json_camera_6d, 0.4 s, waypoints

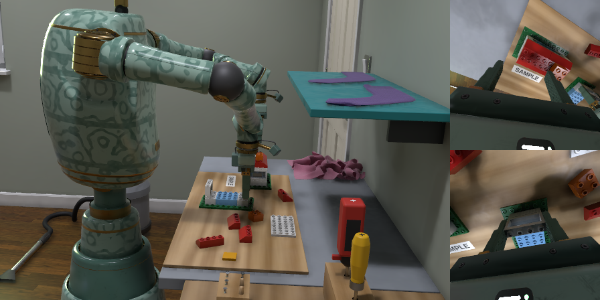R 64 121 1500, -2 97 25, -9 25 -96, 63. L 106 -47 1738, -2 96 27, 17 27 -95, 78. Base. Camera 551, 2 -97 -25
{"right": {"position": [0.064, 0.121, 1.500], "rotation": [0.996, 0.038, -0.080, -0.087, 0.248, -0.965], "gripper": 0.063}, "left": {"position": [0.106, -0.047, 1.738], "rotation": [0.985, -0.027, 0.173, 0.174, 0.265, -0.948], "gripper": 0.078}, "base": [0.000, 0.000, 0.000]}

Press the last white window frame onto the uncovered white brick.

{"right": {"position": [0.062, 0.130, 1.502], "rotation": [0.996, 0.044, -0.079, -0.088, 0.249, -0.965], "gripper": 0.053}, "left": {"position": [0.106, -0.047, 1.738], "rotation": [0.985, -0.027, 0.173, 0.174, 0.265, -0.948], "gripper": 0.078}, "base": [0.000, 0.000, 0.000]}
